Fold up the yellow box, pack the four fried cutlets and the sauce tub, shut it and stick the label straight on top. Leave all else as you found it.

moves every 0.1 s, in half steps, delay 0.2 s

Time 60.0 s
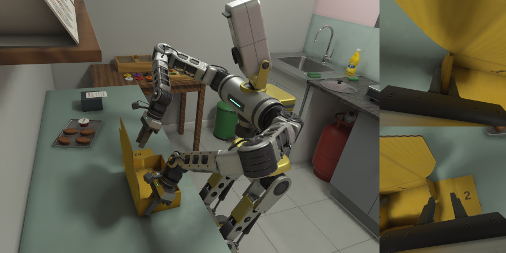C530 R459659488466590474460511591036e473589567 L478684418453585479460501592009e552600390

R422536596492492470500 L497458500
R426534592493494474500e514538543 L499442501
R451522559497496484500e505516514 L501460501
R482510522 L500486500
R500502500500498500500
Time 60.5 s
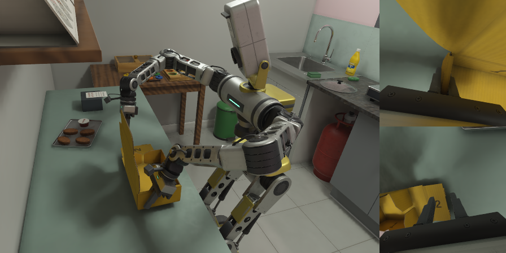C530 R439664511498594467463530588036e478600589 L477675418451585479460501592009e554597390

hold
R500502500
R500506500500500500464
R503542495
R506584489501500501500
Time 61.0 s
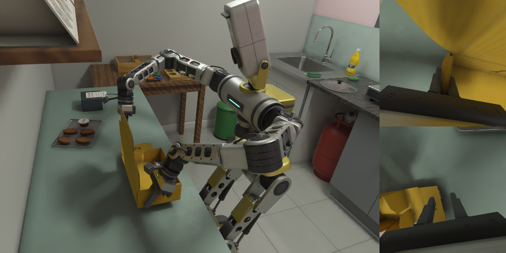C530 R438665512500594466462531587036e478600590 L477675418452585478460501592009e555596390

R508592488
R506572486
R510540481e489506478
R511514477e491494481 L500504500
R507496481e494498487 L500522500503500500500
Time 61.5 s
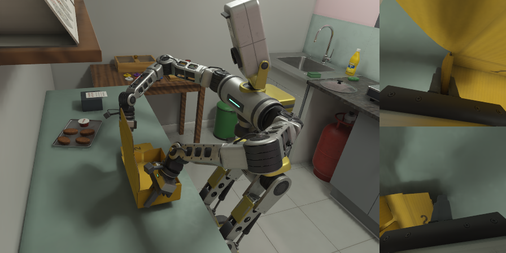C530 R440683509499594467462531587000e476606586 L477675418452585478460501592009e555596390

R504492489e498496494 L500542500
R504484489499500501500e499490496 L500550500
R507470483498500504500e503486503 L501546501
R511454474498504513500 L501528501
R514440464499506523500 L500516500498500504500
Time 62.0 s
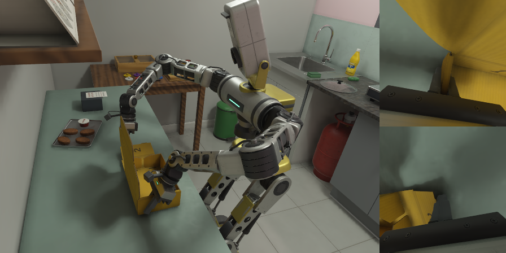C530 R442681505498594466462531587000e475605583 L477683418452585479460500592009e553600390

R517438456498508525500
R517440450497508527500 L500516500
R519446446497506524500
R521452439499504523500e491466457
R522460435503504524500e488464438
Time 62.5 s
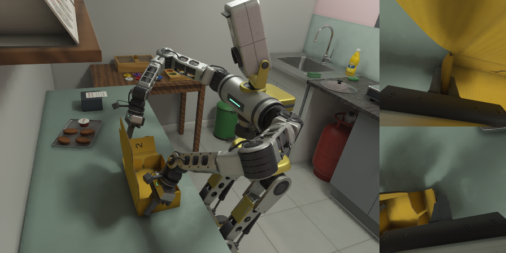C530 R446665495476591465462525589000e475597582 L477684418453586480461500592009e552601390

R523470432507504526500e488462423
R523480429511502525500e489466403
R523490432517502522500
R514498456512500513500
R505502482504500504500
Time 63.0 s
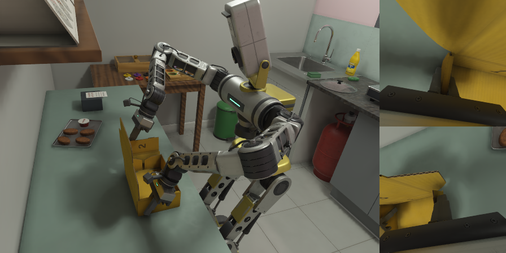C530 R452656477455585471460510591000e473587564 L477684418453586480460500592009e552601390

hold
hold
R497504497506500500540
R499508493511500504540
R505522482508500503540
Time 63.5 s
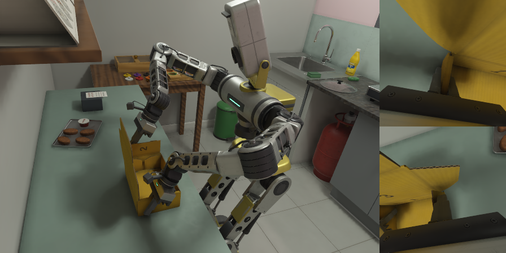C530 R454656474451584475461505592000e473585555 L477684418453586480460500592009e552601390

R510538472503500500540
R509546474500500500540
R507546478500498500540e496522471
R505544485e497518479
R502542490e497520484
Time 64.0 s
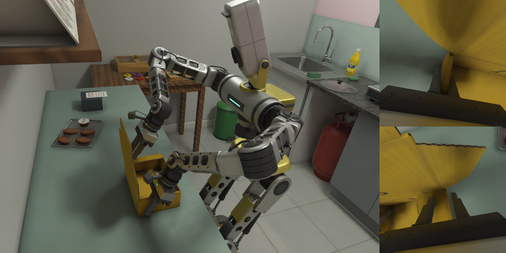C530 R456664469449584479461499592054e472588546 L477684418453586480460500592009e552601390

R499542499e495522491
R498542504e495522497
R495538510e496518501
R492536515
R490532519
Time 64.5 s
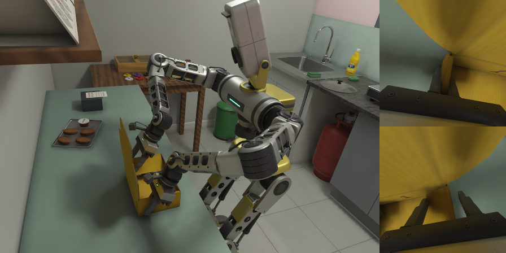C530 R456674468450584478460500592070e471594542 L477684418453586480460500592009e552601390

R492526518
R495516510
hold
hold
hold
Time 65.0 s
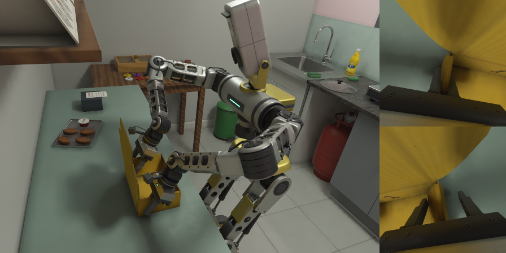C530 R455680471450584478460500592070e470598544 L477684418453586480460500592009e552601390

R499504499501500499460
R499506499502500496460
R497504500500502497460
R491502505503502500469
R491500505
R494500502
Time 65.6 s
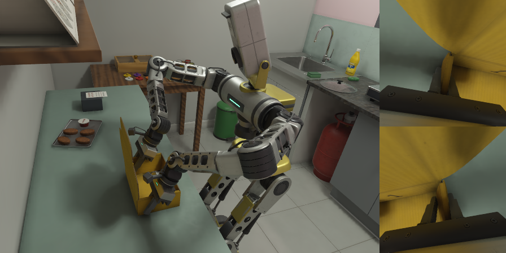C530 R456680470452585478460501592023e470598544 L477684419452586480461500592009e552601390

R499500499 L502516496
hold
hold
R500504494
R499508493499498501500
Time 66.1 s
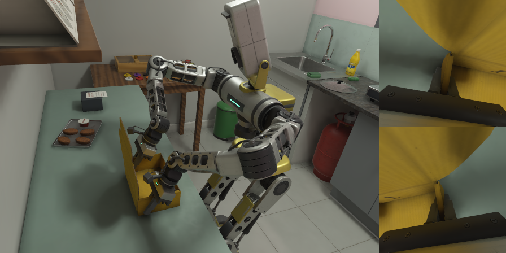C530 R455680472451585480461499592009e470597544 L477684419453586480460500592009e552601390

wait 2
R500518494499498501507
R500526494
R502534493
R502534493
R503532495
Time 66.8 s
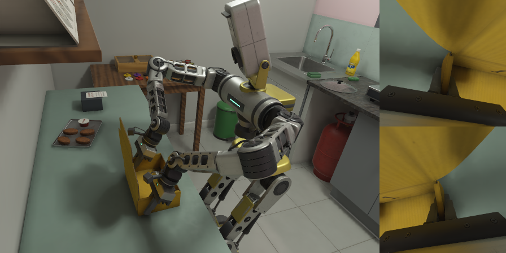C530 R454681471450584479460499592010e470599544 L477684418453586480460500592009e552601390

R502536496
R500534494499498499507
R500534494
Re499516490
hold
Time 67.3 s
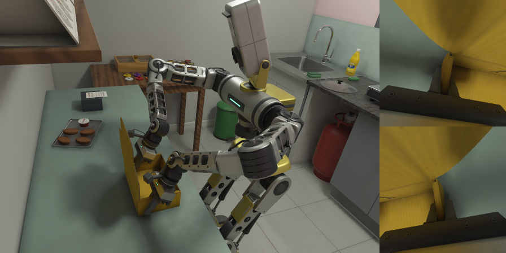C530 R455684471452585480460499592010e470600543 L477684418453586480460500592009e552601390

hold
hold
R499506496497498503534 L501498501498500504535
R497484497 L501482504
R496478498 L501480504
